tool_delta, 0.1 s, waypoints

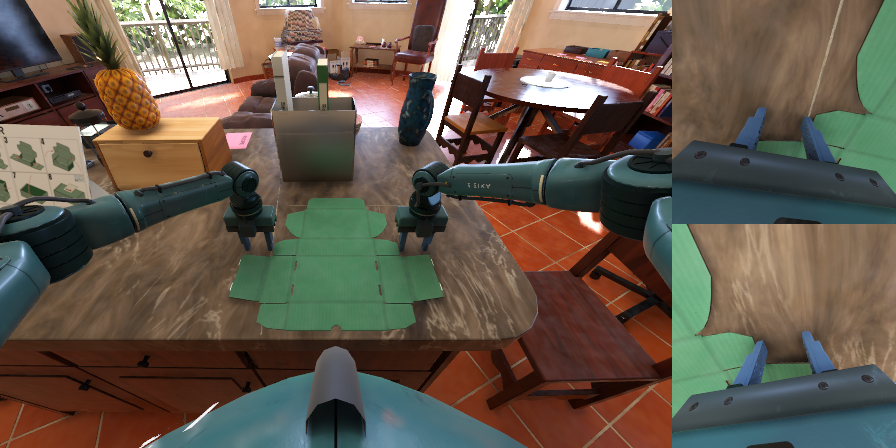R 206 499 448, 2 100 0, 100 -2 0, 50. L -206 499 450, -2 100 0, 100 2 2, 49. Base. Head 0 43. Camera 512, 0 68 73, 100 0 0

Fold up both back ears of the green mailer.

R501496498500500500501 L500506498501499500501 B500500500 E501500
